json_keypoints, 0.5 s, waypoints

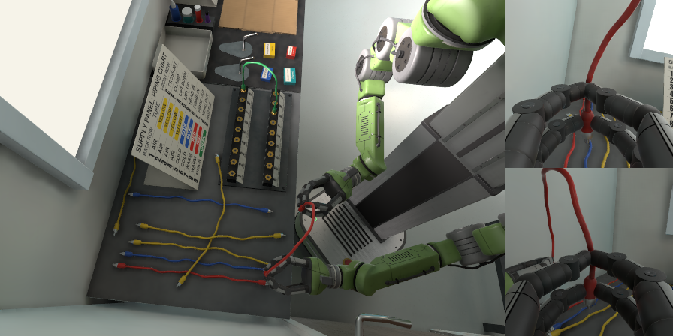R 388 -121 1000, 99 1 17, 0 -100 6, 0, tips 19 -4 146, 18 7 147, -18 11 145, -18 -10 145. L 559 -33 951, 81 -57 14, -58 -79 17, 0, tips 18 1 145, 18 -7 147, -18 -12 146, -18 9 145. Base. Camera 647 -28 1776, -24 -31 -92, -83 55 3
{"right": {"points": [269.8, -122.3, 979.3, 388.1, -111.4, 999.1, 388.0, -131.4, 1000.2], "thumb": [18.8, -3.5, 146.0], "index": [18.4, 7.2, 146.6], "middle": [-18.4, 11.5, 145.5], "ring": [-18.4, -10.2, 144.7]}, "left": {"points": [461.5, 35.4, 934.6, 553.1, -40.6, 952.6, 564.8, -24.7, 949.2], "thumb": [18.4, 1.1, 145.3], "index": [18.4, -7.4, 147.1], "middle": [-18.4, -12.3, 145.7], "ring": [-18.4, 9.4, 145.1]}, "base": [0.0, 0.0, 0.000]}

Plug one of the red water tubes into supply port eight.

{"right": {"points": [270.4, -120.8, 979.3, 388.6, -109.9, 999.1, 388.6, -129.9, 1000.2], "thumb": [18.8, 30.2, 120.3], "index": [18.4, -38.8, 107.3], "middle": [-18.4, -33.1, 111.0], "ring": [-18.4, 31.8, 112.7]}, "left": {"points": [461.8, 36.8, 934.4, 553.5, -39.2, 952.4, 565.1, -23.3, 949.0], "thumb": [18.8, -30.8, 120.9], "index": [18.4, 39.9, 106.2], "middle": [-18.4, 33.2, 111.0], "ring": [-18.4, -34.5, 110.8]}, "base": [-1.0, -5.1, -0.020]}
